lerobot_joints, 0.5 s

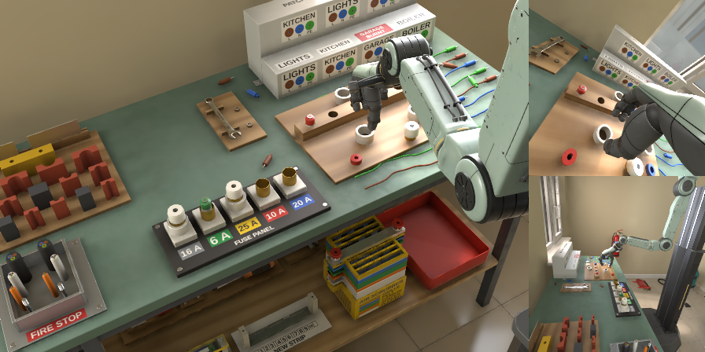R joints 16 -1 97 0 -59 0, 563 -113 87, 0 0 -100, 96 -26 0, 50, tips 19 22 149, 30 91 150, 8 91 150, -13 48 80. Torso joints 832. Base. Camera -283 536 975, 64 -29 -71, -47 -88 -6
{"j1.pos": 15.5, "j2.pos": -0.9, "j3.pos": 96.9, "j4.pos": 0.3, "j5.pos": -59.1, "j6.pos": -0.2, "grip.pos": 44, "thumb_x.pos": 19.1, "thumb_y.pos": 21.7, "thumb_z.pos": 149.1, "index_x.pos": 30.4, "index_y.pos": 91.0, "index_z.pos": 149.8, "middle_x.pos": 7.9, "middle_y.pos": 91.2, "middle_z.pos": 149.9, "ring_x.pos": -13.2, "ring_y.pos": 48.2, "ring_z.pos": 79.7, "t1.pos": 832.2, "forward.pos": 0.0, "left.pos": 0.0, "turn_left.pos": 0.0}

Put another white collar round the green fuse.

{"j1.pos": 15.5, "j2.pos": -0.9, "j3.pos": 95.5, "j4.pos": 0.2, "j5.pos": -57.7, "j6.pos": -0.2, "grip.pos": 44, "thumb_x.pos": 19.2, "thumb_y.pos": 21.6, "thumb_z.pos": 149.1, "index_x.pos": 30.4, "index_y.pos": 91.5, "index_z.pos": 149.8, "middle_x.pos": 7.9, "middle_y.pos": 91.5, "middle_z.pos": 149.9, "ring_x.pos": -13.2, "ring_y.pos": 48.4, "ring_z.pos": 79.0, "t1.pos": 832.1, "forward.pos": 0.0, "left.pos": 0.0, "turn_left.pos": 0.0}
